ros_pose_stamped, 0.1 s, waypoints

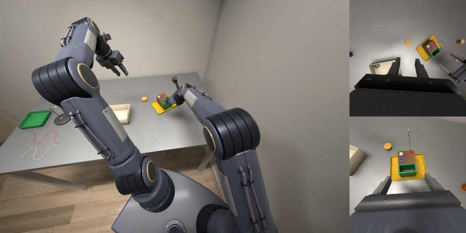R 505 310 118, 32 60 -74, 89 -46 1, 92. L 423 568 273, 32 -5 -95, 33 -93 16, 40. Camera 39 38 629, 55 29 -78, 47 -89 0
right_pose: {position: {x: 0.5046, y: 0.3096, z: 0.1184}, orientation: {x: -0.797, y: -0.483, z: -0.312, w: 0.186}}
right_gripper: {position: 0.0918}
left_pose: {position: {x: 0.4234, y: 0.5677, z: 0.2730}, orientation: {x: 0.970, y: 0.176, z: 0.157, w: 0.053}}
left_gripper: {position: 0.0399}

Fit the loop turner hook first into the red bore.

right_pose: {position: {x: 0.5028, y: 0.3093, z: 0.1208}, orientation: {x: -0.799, y: -0.480, z: -0.312, w: 0.186}}
left_pose: {position: {x: 0.4230, y: 0.5671, z: 0.2724}, orientation: {x: 0.970, y: 0.177, z: 0.158, w: 0.060}}
